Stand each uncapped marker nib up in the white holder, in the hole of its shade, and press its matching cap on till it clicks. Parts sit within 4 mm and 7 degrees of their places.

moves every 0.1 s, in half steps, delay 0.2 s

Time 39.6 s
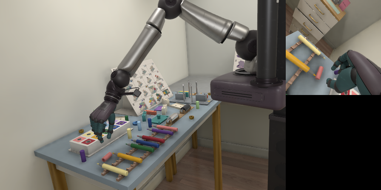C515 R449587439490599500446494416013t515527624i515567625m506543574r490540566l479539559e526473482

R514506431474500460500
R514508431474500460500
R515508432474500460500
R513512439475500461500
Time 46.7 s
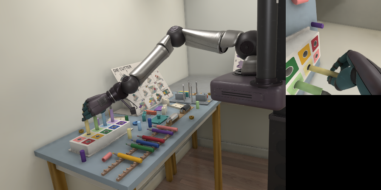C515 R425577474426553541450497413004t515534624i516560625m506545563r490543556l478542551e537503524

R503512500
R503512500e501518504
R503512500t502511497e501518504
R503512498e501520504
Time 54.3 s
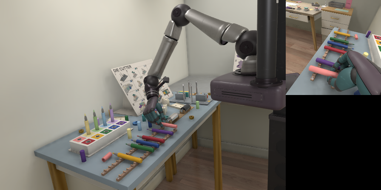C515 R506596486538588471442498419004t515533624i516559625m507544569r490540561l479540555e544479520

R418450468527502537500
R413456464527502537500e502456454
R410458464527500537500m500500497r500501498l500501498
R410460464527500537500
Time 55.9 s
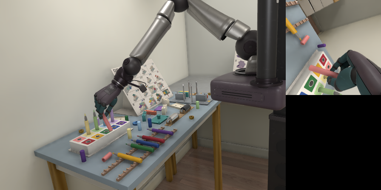C515 R443573466457584533440500420005t516533624i516559625m507545563r490543555l478542551e539466499

R414498473527502537500
R420504484525500534500
R433512499521500529500
R450516509518500524500
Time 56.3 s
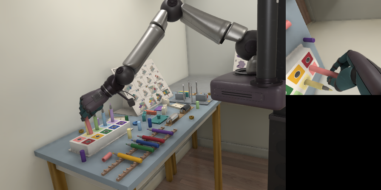C515 R426572461441567546439501421005t516533624i516559625m507545563r490543555l478542551e530475495

R471514514512500516500
R487508509
hold
R501498502500500503500
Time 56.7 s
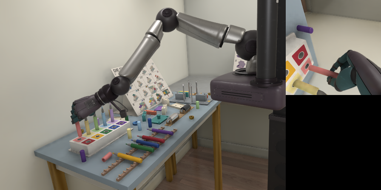C515 R417575463434554552439501421005t516533624i516559625m507545563r490543555l478542551e524485495

hold
hold
hold
hold
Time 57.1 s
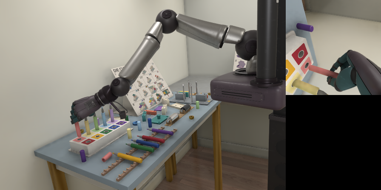C515 R417575463433553552439500421005t516533624i516559625m507545563r490543555l478542551e524486496

R502502499
R502508499498500501500
R502512499
R502512499497500502500
R502512499
R502512499
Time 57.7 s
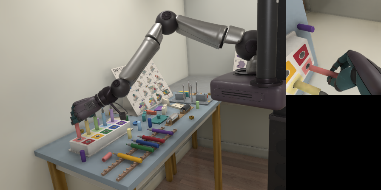C515 R417576463433553551439499421005t516533624i516559625m507545563r490543555l478542551e523488496

R502512499
R502512499
R504512499
R503512500
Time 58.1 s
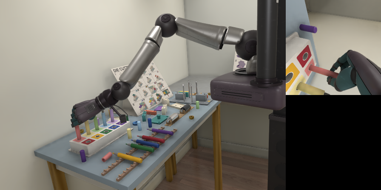C515 R417578463432553551439498421005t516533624i516559625m507545563r490543555l478542551e523490497

R503512500
R503512500e495518504
R503512500e495518504
R503512500e495518504
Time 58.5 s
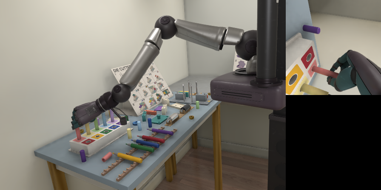C515 R417581463432553551439498421005t516533624i516559625m507545563r490543555l478542551e522492497

R502512499e496516501
R503512498e496516501
R503512498
R504512499
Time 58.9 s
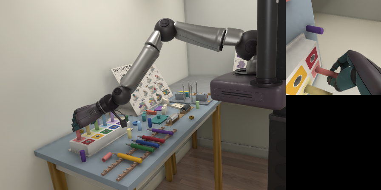C515 R417583463432553551439498421005t516533624i516559625m507545563r490543555l478542551e522495498

R503514500
R503512500
R503508500
hold
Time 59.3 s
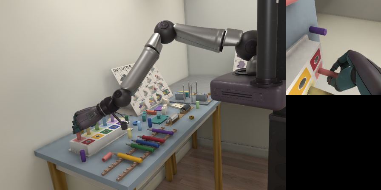C515 R417586463432553551439498421005t516533624i516559625m507545563r490543555l478542551e521497498

hold
hold
Rt501506499i500495499
R502496499t501500500i500499500
R502494499t500498500i500502500
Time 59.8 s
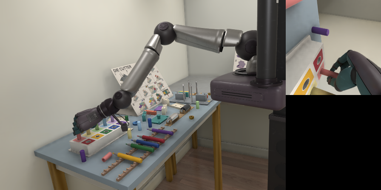C515 R417587463432553551439498421005t516533624i516559625m507545563r490543555l478542551e521498498

R506492498t500496500i500504500
R519490489t500496500
R538486478i500504500m500500501
R563482474494500492500t500499500i500503500m500501504r500499502l500498504
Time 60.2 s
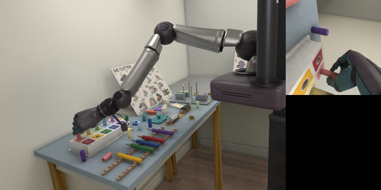C515 R417587463432553551439498421008t516530624i516561625m507545563r490543555l478542551e521498498

R584482479487498482500i499502500m500499506r500498506l500499503
R589486497480498472500t499500500m499500506r500498504l501498506e537442530
R588492513475498466500i499501500r500498506l501499504e544444540
R585498523473498463500m500500502r500499505l500500503
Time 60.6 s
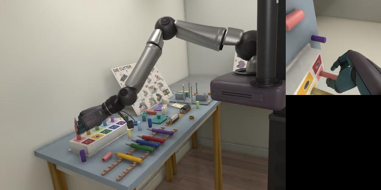C515 R425585459434557549439498421013t516528624i516566626m507545566r490542558l478540554e523491499

R585498525472498461500m500500502l500500502
R583500526469498461500m500500502l500500502
R583500526469498461500m500500502r500500502
R581502528469498461500m500500502
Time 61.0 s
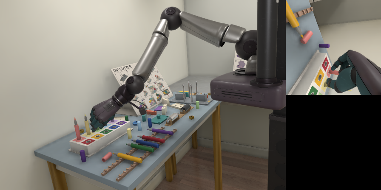C515 R440585461447576538440498420013t515527624i515567626m506545570r490540564l478540558e531482506

R583502526472498461500
R581502528472498461500
R583502529472498461500m500499501
R581504528471496459500
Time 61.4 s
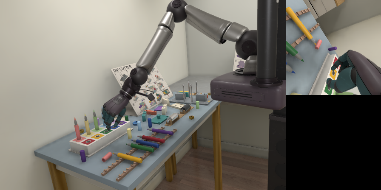C515 R455586465466591522440497420013t515527624i515567626m506545572r490540566l478539559e539474510

R581504530471498459500m500499501e521482505
R581504528471498459500m500500501e516490506
R581504528469498461500m500500501e513496511
R581506528470496462500
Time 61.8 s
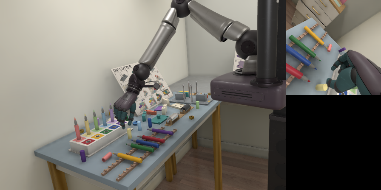C515 R469587469488599505441497419013t515527624i515567626m506544573r490540566l478539559e544470512

R581506528470496462500
R581508528472498461500
R580508526471498459500
R575514525472498461500
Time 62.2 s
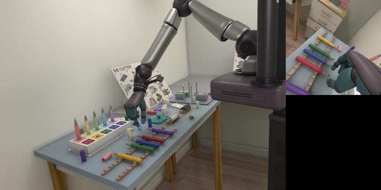C515 R484588473510599487442496419013t515527624i515567626m506544574r490540566l478539559e546470514

R565520522474498464500
R545528515479498471500
R526534509485498479500
R512526503
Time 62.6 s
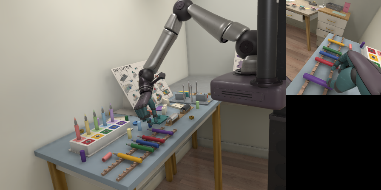C515 R497590476532590472441495419013t515527624i515567626m506544574r490540566l478539559e546475519

hold
R503502500499500498500
hold
hold
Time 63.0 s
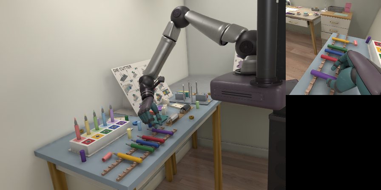C515 R501595477540585466442495419013t515527624i515567626m506544574r490540566l478539559e544481521

hold
R503514500
R503528500
R503538500
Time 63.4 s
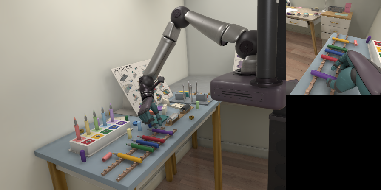C515 R501595477541585465442495419013t515527624i515567626m506544574r490540566l478539559e544482521

R502536499
R502524499
hold
hold
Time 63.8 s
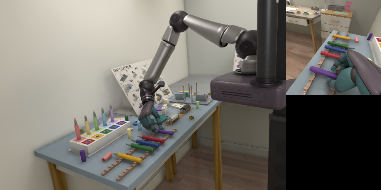C515 R501601477541585465442495419013t515527624i515567626m506544574r490540566l478539559e542486522

hold
Rt500505500i500494500
hold
Rt500505500i500494500
Rt500504500i501494500
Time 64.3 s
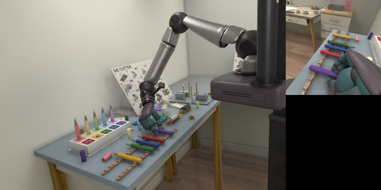C515 R501602477541585465442495419010t515529624i515564626m506544574r490540566l478539559e541487522

Rt500502500
Rt501504499i501495498r500500499
Rt501508497i501491496m500500497r500500497l501500498
Rt501512496i502489496
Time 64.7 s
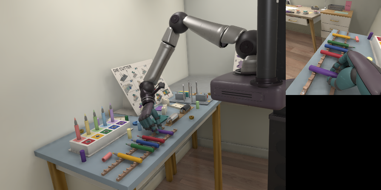C515 R501601477540585465442495419005t515532625i516560626m506544574r490540566l478539559e541487522

R503496500501502502500m500500497r500500497l501501497
R504478499504502505500m500500497r500500497
R503458500506500508500m500500497r500500497l501500498
R497438502510500517500m500500497r500500497l500500498e530432483
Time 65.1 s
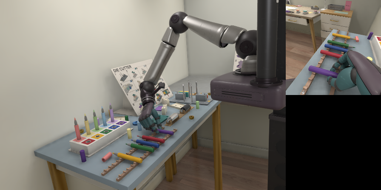C515 R501601477540585466441495419004t515533624i516559625m506544571r490540563l479540557e542487522

R489434505516498526500e538424480
R479442508522498534500t502511497m500500497r500500497l500500498
R471456511524498537500
R466466515525498539500m500500497r500501498l500501498
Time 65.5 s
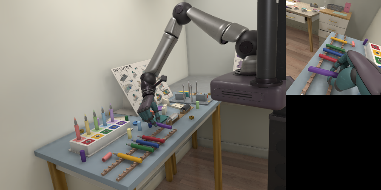C515 R499592478531591472442494419004t515533624i516559626m507544568r490540560l479540554e546478520

R466472517525500539500
R466474515525500539500m500500497r499501499l500501498
R466474515526500540500
R466474515526498540500m500501498r499501499l500501499
